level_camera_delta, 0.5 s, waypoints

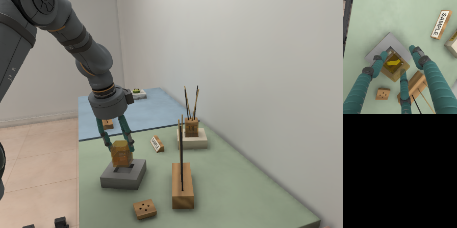R -170 386 740, 11 96 26, 12 -27 96, 63. Camera 505, -1 36 93, 100 3 0

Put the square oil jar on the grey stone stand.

R500507500500500500490
